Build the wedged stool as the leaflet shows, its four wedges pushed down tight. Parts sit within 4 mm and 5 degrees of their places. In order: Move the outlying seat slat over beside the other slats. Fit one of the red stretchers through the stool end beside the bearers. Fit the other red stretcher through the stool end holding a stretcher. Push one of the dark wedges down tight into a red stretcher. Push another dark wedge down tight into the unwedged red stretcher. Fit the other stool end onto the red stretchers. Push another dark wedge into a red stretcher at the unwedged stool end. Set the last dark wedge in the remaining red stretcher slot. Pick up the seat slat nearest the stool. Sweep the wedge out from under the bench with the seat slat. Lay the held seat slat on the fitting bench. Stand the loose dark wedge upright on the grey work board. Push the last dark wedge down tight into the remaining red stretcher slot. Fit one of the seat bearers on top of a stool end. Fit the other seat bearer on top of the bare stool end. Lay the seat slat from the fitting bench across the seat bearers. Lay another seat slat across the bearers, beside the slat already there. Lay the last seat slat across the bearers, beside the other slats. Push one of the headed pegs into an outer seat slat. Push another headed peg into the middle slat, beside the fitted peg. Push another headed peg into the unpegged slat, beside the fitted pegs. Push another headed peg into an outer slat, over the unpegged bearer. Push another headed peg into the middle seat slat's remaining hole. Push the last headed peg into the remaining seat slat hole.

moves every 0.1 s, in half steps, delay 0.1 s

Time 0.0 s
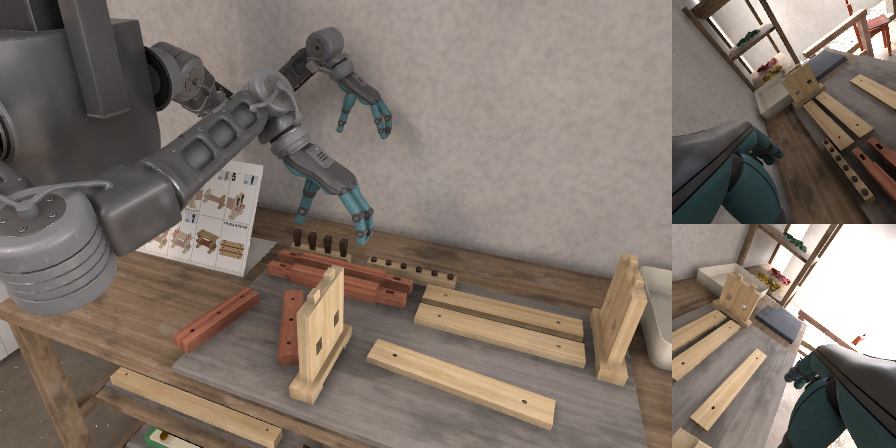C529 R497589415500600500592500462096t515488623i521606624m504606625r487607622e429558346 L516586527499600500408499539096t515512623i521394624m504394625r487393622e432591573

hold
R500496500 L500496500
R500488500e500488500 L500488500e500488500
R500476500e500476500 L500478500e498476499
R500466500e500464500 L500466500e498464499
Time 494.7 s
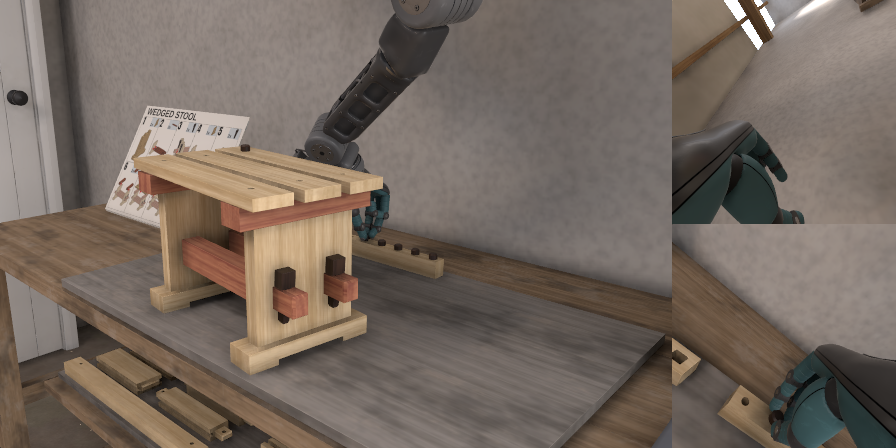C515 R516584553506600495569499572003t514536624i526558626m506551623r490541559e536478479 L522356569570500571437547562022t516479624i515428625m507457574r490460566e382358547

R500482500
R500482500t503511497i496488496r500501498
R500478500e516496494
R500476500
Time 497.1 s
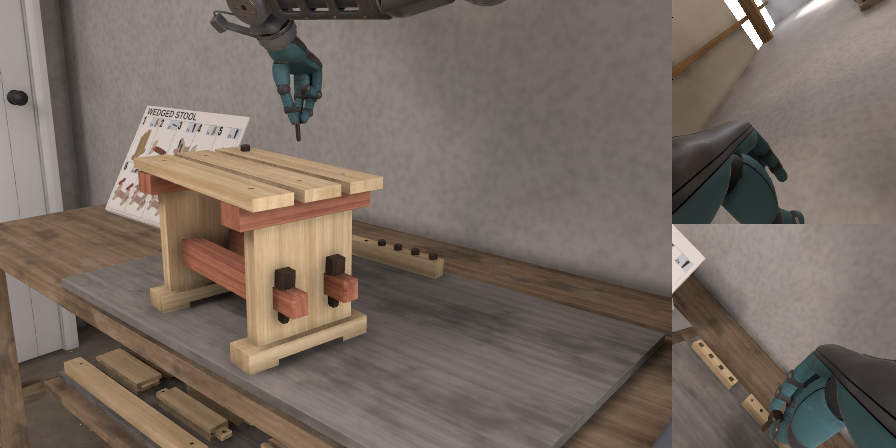C515 R478521524507600498547498588004t515535624i524559626m506551624r490543556e542472455 L522356569570500571437547562022t516479624i515428625m507457574r490460566e382357547

R412470433500480498500
R410484431500480498500e460504488
R410494433500480500500e458506490
R414500435500480500500m500502501e456504490
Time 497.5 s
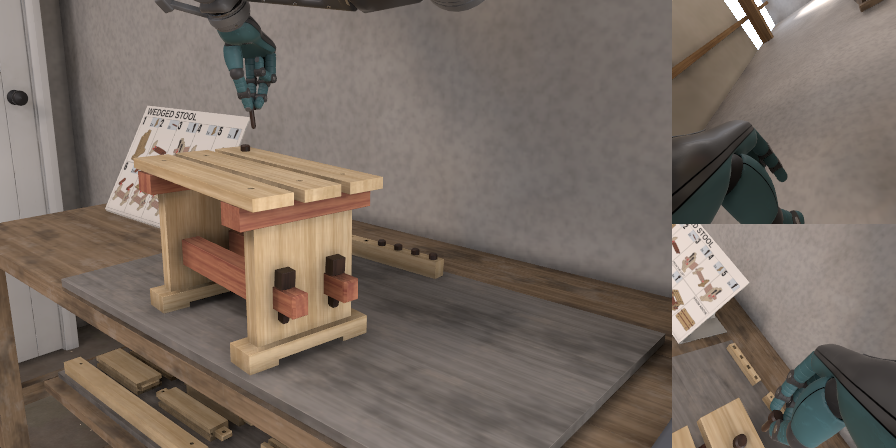C515 R461518512508600499536498593004t515535624i524559626m506551624r490543556e533472452 L522356569570500571437547562022t516479624i515428625m507457574r490460566e382357547

R428506442500484500500
R444510456500488500500
R468522476t502512496i497484494m500498499
R486532490
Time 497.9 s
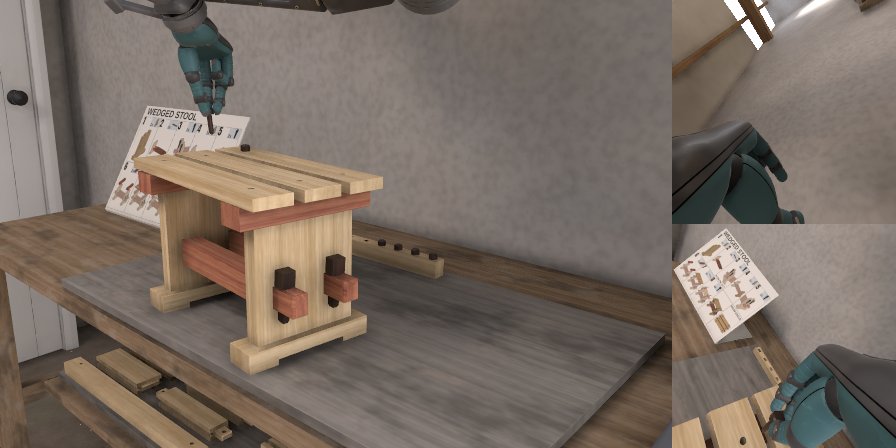C515 R449520503509600500527497596006t515534624i524557626m506555626r490543556e526473450 L522356569570500571437547562022t516479624i515428625m507457574r490460566e382357547

R498524498500498500500
Rt503511497i497488496m500498499
Rt503510497i497491496
hold
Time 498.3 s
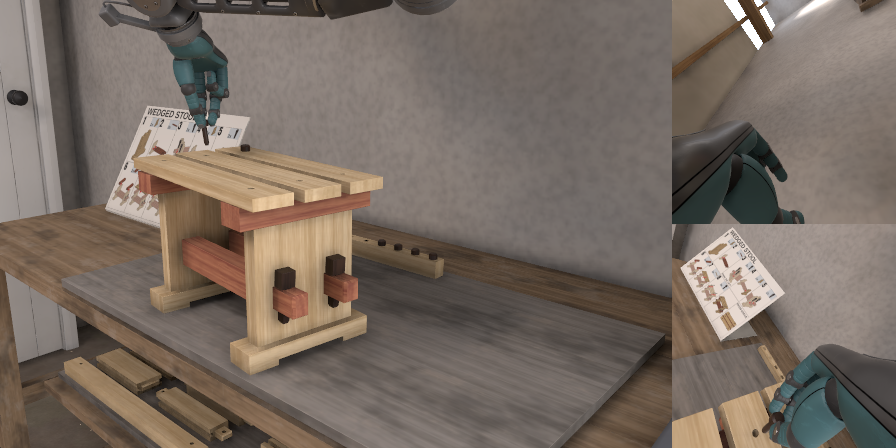C515 R449523502509600500526497596006t514533624i525556626m506554625r490543556e526473450 L522356569570500571437547562022t516479624i515428625m507457574r490460566e382357547

Rt504510497
R502506500500500502500m500499499
R502512502500500504500
R502514502500500504500
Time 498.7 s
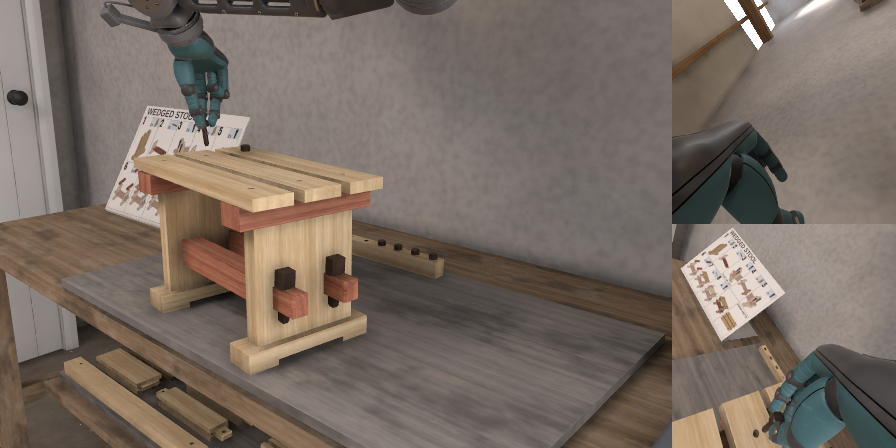C515 R449525502507600500526498596007t515533624i525556625m506554625r490543556e527473450 L522356569570500571437547562022t516479624i515428625m507457574r490460566e382358547

R500512500500500504500
R500508500
R500504500
R500504500
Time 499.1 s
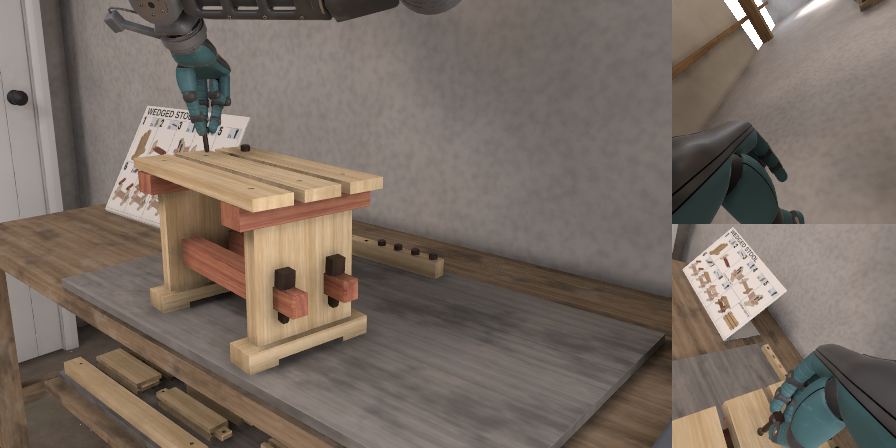C515 R449526503506600500526498596007t515533624i525556625m507554625r490543556e527473450 L522356569570500571437547562022t516479624i515428625m507457574r490460566e382358547

R500504500
R500506500
R500506500
R500506500
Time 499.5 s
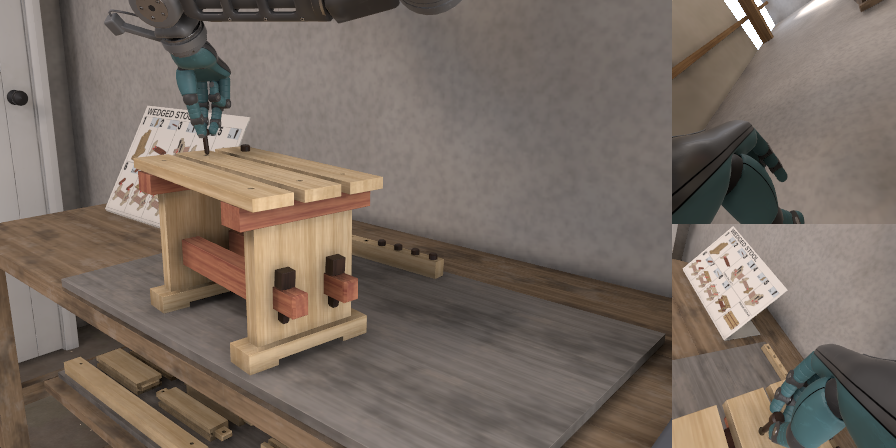C515 R449527502506600500526498596007t515533624i525556625m507554625r490543556e527473450 L522356569570500571437547562022t516479624i515428625m507457574r490460566e382357547

R500506500
R500506500
R500506500
Rt503512496i497489496m500498499
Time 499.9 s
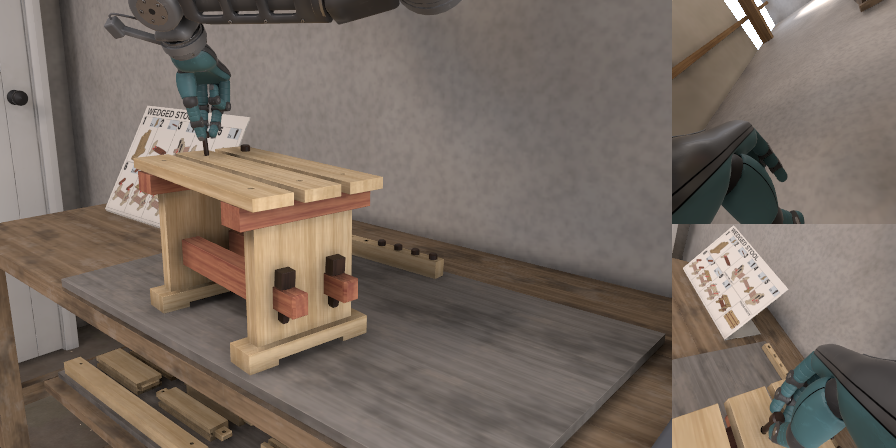C515 R449528503506600501526498596007t515533624i524556625m506554625r490543556e527473450 L522356569570500571437547562022t516479624i515428625m507457574r490460566e382357547

Rt503514496m500497499
Ri497488496
Rt503514496
hold
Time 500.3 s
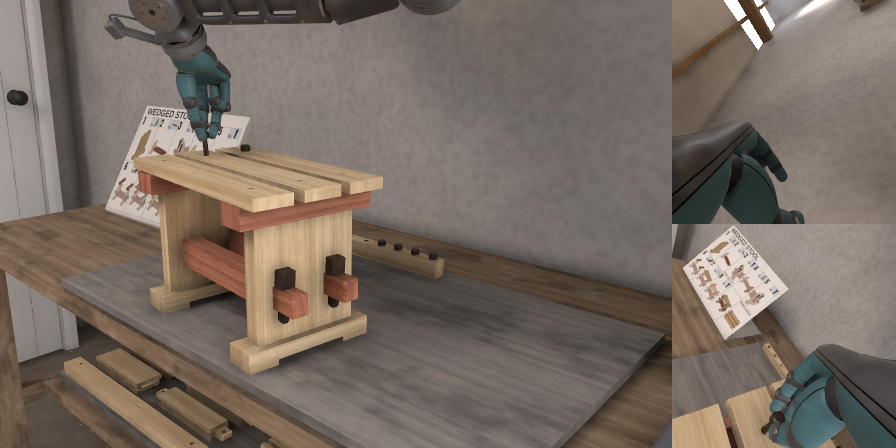C515 R449528503506600501526498596006t515533624i524556626m507554625r490543556e527473450 L522356569570500571437547562022t516479624i515428625m507457574r490460566e382358547

R502504498
R502506498
hold
R502504498
hold
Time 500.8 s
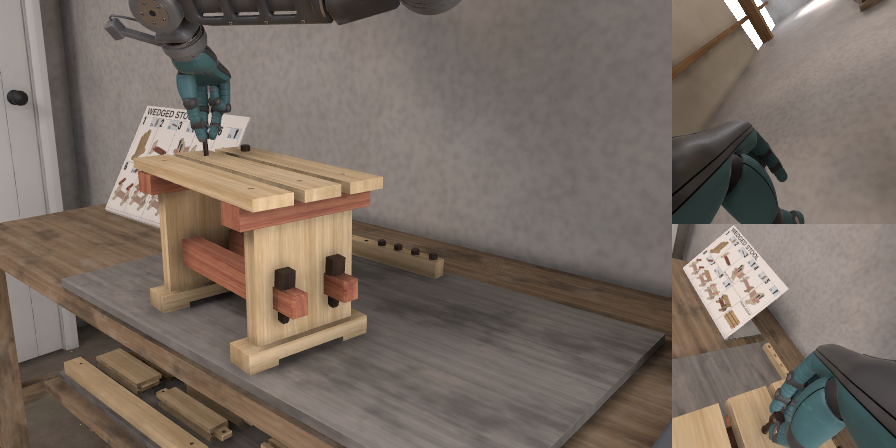C515 R449528503506600501526498596006t515533624i524556626m507554625r490543556e527473450 L522356569570500571437547562022t516479624i515428625m507457574r490460566e382358547

hold
R502504498t502507498i498494498m500499499
Rt499500500i500499500m500499500
Rt500498500i500502500m500502500
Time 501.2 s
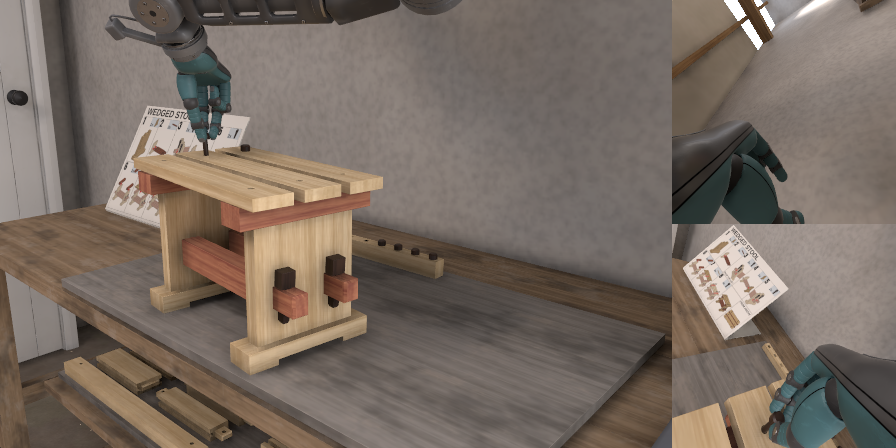C515 R449529502506600501526498596007t515533624i524556626m507554625r490543556e528473450 L522356569570500571437547562022t516479624i515428625m507457574r490460566e382358547

Rt500496500i500504500m500504500
Rt500492500i500511499m500513500r500499502
Ri500511499r500498506
Rt500499500i499506499m500507500r500497507
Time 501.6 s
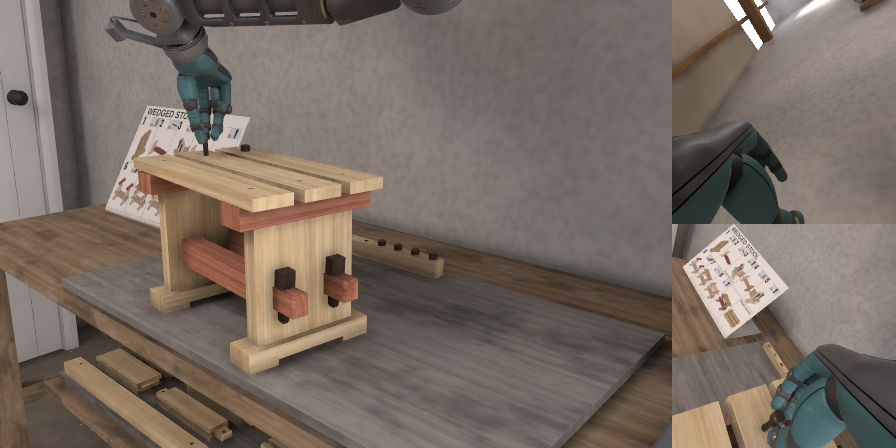C515 R449529502506600500526498596024t515526625i525566625m507564625r490542558e528473450 L522356569570500571437547562022t516479624i515428625m507457574r490460566e382358547

Ri499501500r500498506
R500494500i499498500r500499504
R498486500r500500503
R498480500
